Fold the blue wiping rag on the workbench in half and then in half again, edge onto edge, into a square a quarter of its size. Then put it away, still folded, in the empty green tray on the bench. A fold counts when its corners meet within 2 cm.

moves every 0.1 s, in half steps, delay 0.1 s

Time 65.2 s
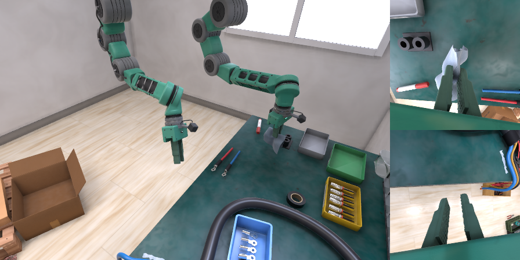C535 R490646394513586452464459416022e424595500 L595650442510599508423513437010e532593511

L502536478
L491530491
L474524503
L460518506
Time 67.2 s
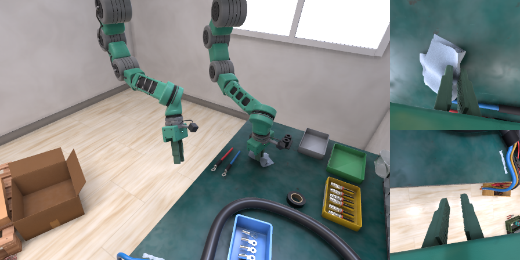C535 R490645394513586451464459416022e424595500 L573669427518597515425524439010e536599507

hold
L500500500
hold
hold
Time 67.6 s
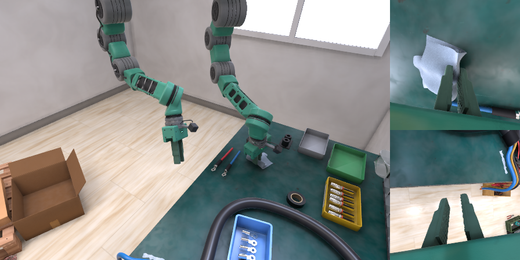C535 R490646394514586452464459416022e424595500 L571670425519597515425524439010e536599507

L511476509505500510500
L524450517512498521500
L539430524519496528500
L547424525521496530500
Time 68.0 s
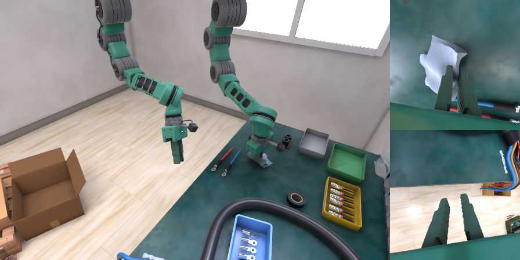C535 R490646394514586452464459416022e424595500 L574664427510597520423520439010e537596503

L553424522522496532500
L556430518520494534500
L560442514520494532500
L557452508519496526500
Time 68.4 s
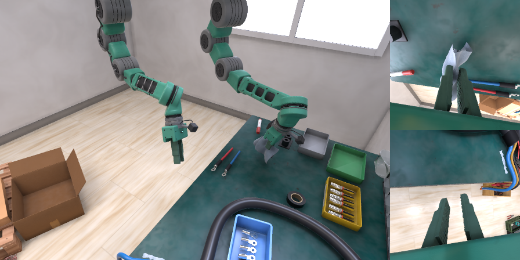C535 R490646394514586452464459416022e424595500 L584650431488594533422512439010e545586490

L537472504512498517500
L514488502
hold
hold
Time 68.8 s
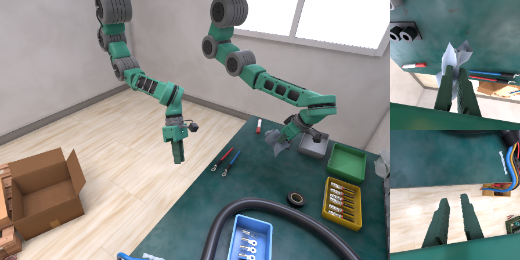C535 R490646394514586452464459416022e424595500 L591645432478590539422508438010e550580485

hold
hold
hold
hold
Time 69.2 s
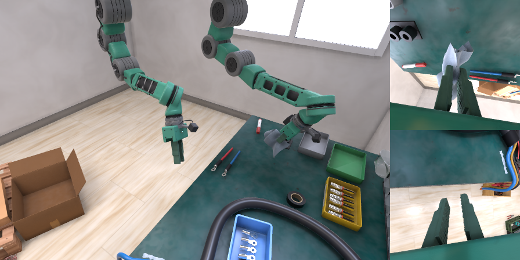C535 R490645394514586452464459416022e424595500 L591645432479590539421508439010e550580485

hold
hold
L506518501493498489500
L510536503484494480500
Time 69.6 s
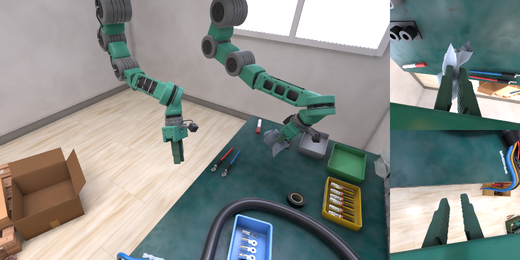C535 R490645394514586452464459416022e424595500 L591645432479590539422508439010e550582486

L509548505477490474500
L508544503477488472500
L504540496479486472500
L495536489481486474500e465528548
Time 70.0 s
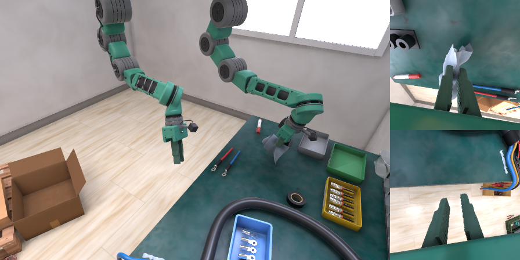C535 R490646394514587452464459416022e424595500 L593654433494597524428512432010e542594496

L480534480481488474500
L467532473483488476500
L458532468490492483500
L458532462499496490500
